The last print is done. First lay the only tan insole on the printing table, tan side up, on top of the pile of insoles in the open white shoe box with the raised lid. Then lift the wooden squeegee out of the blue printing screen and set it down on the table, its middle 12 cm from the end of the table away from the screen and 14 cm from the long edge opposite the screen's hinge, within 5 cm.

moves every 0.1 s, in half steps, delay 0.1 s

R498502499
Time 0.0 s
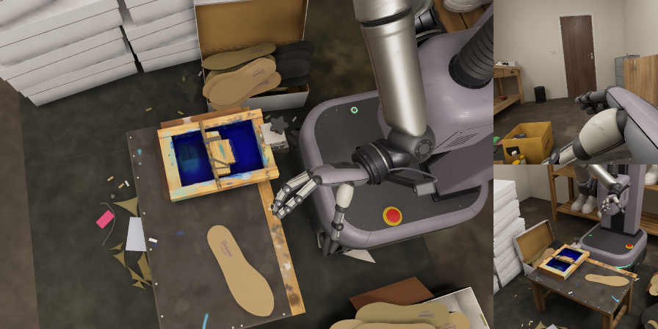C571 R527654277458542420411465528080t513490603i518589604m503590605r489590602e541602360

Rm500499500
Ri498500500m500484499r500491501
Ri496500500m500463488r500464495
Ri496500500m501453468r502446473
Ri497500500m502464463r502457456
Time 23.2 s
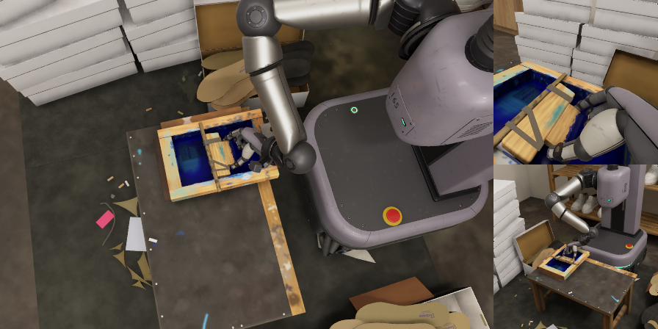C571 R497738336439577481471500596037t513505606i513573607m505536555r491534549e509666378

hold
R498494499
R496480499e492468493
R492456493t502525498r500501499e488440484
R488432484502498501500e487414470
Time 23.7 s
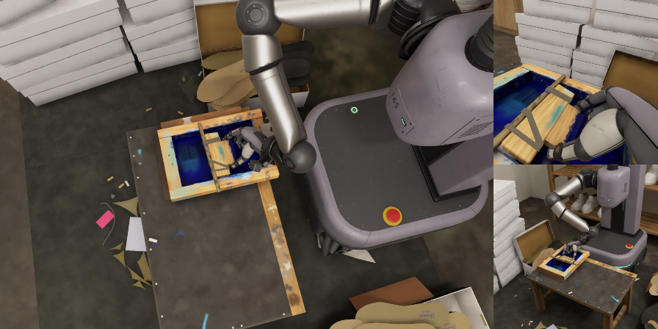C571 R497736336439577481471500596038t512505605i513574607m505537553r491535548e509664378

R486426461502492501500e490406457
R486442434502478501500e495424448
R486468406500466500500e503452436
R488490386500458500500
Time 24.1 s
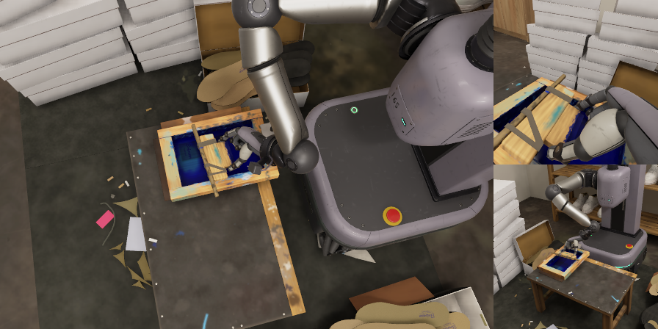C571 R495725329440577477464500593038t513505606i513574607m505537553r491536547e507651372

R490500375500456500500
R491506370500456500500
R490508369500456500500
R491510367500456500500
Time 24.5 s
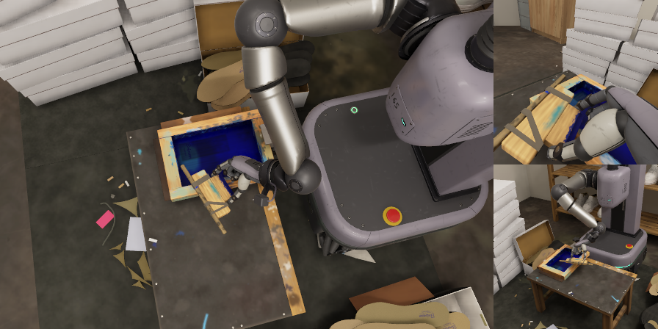C571 R493724308447577463443499582038t512505606i513574607m505537553r491536547e509648360

R490514372501456498500
R489522376504456495500
R488532386509458492500e519524453
R489540397516464488500t503525498e521536455
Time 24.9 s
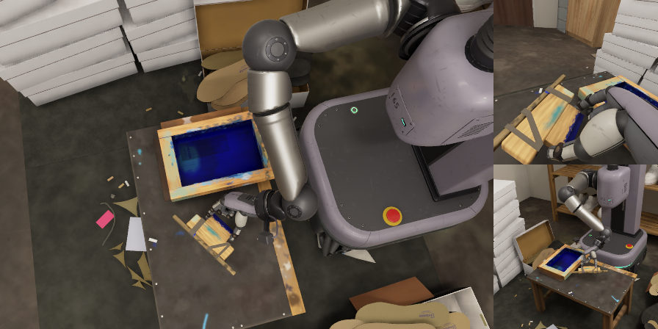C571 R492727287459578453424499565038t512505606i513574607m505537553r491536547e512649349

R490546411522468484500
R489548424526472483500
R490542438522478484500
R494534455516484488500
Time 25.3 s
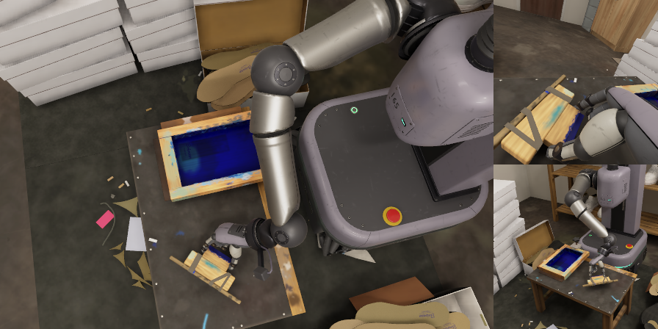C571 R491734272474587457413499550038t513505606i513574607m505537553r491536547e516655341

R497524470509490492500
R498514485505494497500
hold
hold
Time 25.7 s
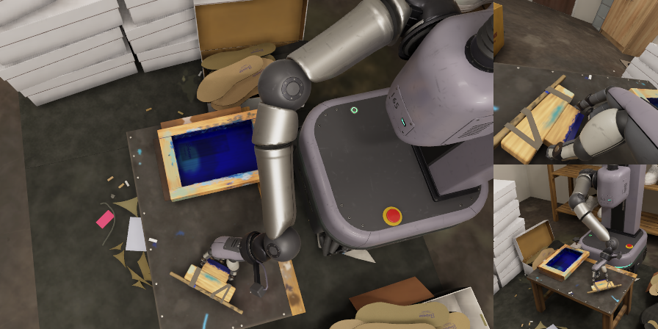C571 R491737267480590461411500545038t514505606i513574607m505537553r491536547e519659337

hold
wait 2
R498506499
R498510499
R498514499
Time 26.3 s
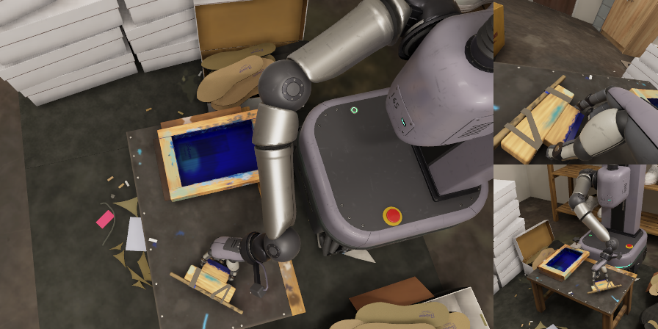C571 R490738267480590461410500545038t514505606i513574607m505537553r491536547e519659336

R500516500
R500516500
R500516500
R498502499
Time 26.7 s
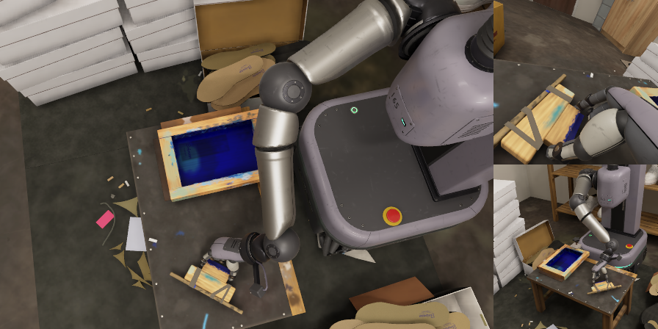C571 R490739267480590461411500545038t514505606i513573607m505537553r491536547e520660336

R498502499
hold
hold
hold
hold
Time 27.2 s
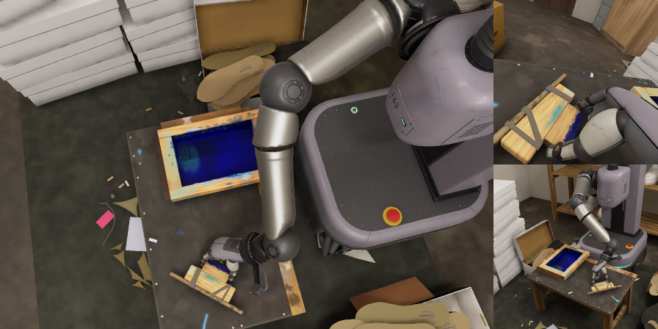C571 R490739267480590461410500545038t514505606i514573607m505537553r491536547e520660336

Rt501522498i500479498
Rt501510500i500491500
Rt500499500i501500500
Rt500498500i501501500
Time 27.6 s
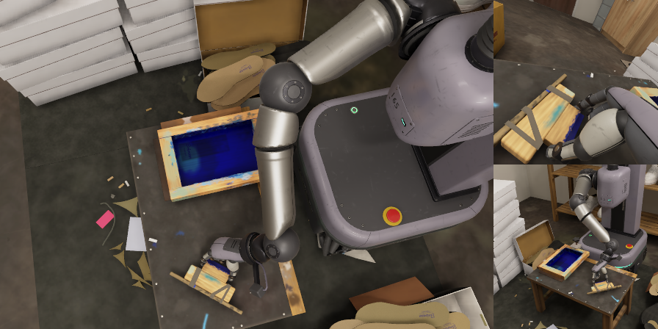C571 R490739267480590461410500545038t514505606i513574607m505537553r491536547e520660336

Rt500497501
Rt500498501i500501501
Rt500492499i500506500m500499503r500499503
Rt499491498i499510498m500499506r500499504
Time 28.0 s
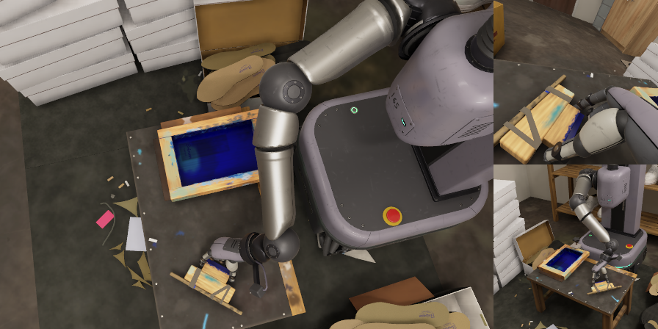C571 R490739267480590461410500545043t514501606i514576607m505537553r491536547e520660336

Rt499491498i499509498m500499506r500500505
Rt499494498i499507498m500500505r500499505
R500496503i500505499m500500504r500499504
R503482505r500499503
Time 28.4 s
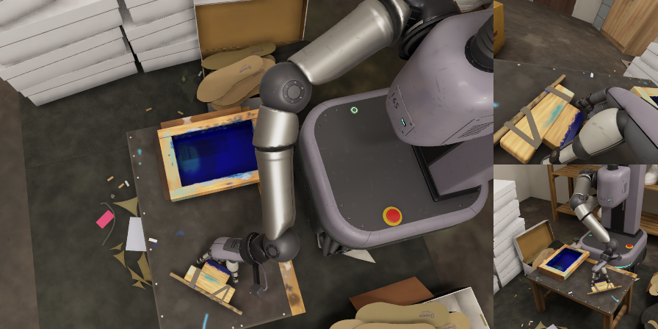C571 R490739267480590461411500545056t513492604i513585605m505536560r491535552e520660336

R502464510497498500500
R501446511496498502500t500499500r500500501
R494426513488496505500
R485410508479492509500
